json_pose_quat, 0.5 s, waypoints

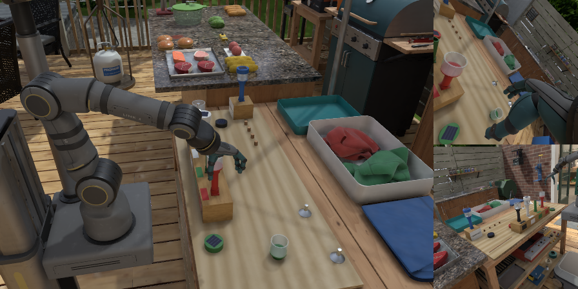R 387 -44 295, 0 0 -100, 97 25 0, 70, tips 12 -2 104, 20 81 105, 5 81 105. Base. Camera 225 -769 872, 16 82 -55, 98 -19 0
{"arm": {"position": [0.387, -0.044, 0.295], "rotation": [0.000, 0.613, 0.790, 0.003], "gripper": 0.070, "thumb": [0.012, -0.002, 0.104], "index": [0.020, 0.081, 0.105], "middle": [0.005, 0.081, 0.105]}, "base": [0.000, 0.000, 0.000]}

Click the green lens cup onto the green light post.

{"arm": {"position": [0.416, -0.058, 0.287], "gripper": 0.060, "thumb": [0.012, 0.004, 0.105], "index": [0.020, 0.078, 0.105], "middle": [0.005, 0.078, 0.105]}}
